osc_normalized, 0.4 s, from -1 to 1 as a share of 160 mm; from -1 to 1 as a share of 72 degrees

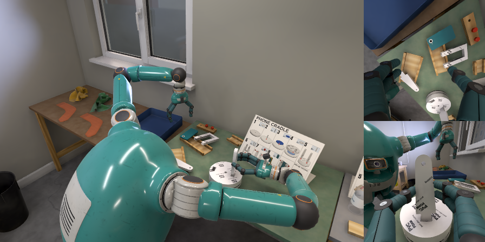R 459 -84 132, -48 87 1, 87 48 0, 31, tips 0 -24 145, 12 24 146, -12 26 146. L 421 299 193, 2 1 -100, 96 -26 2, 97, tips 0 58 145, 12 -56 146, -12 -56 146. Base. Camera -197 -643 855, 47 71 -52, 83 -56 -2

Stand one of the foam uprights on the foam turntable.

[0.001, -0.001, -0.039, 0.000, 0.000, 0.000, 0.74, 0.000, 0.000, 0.000, 0.000, 0.000, 0.000, 0.000, 0.000, 0.000, 0.000, 0.000, 0.000, 0.000, 0.000, 0.000, -0.55, 0.000, 0.000, 0.000, 0.000, 0.000, 0.000, 0.000, 0.000, 0.000, 0.000, 0.000, 0.000]
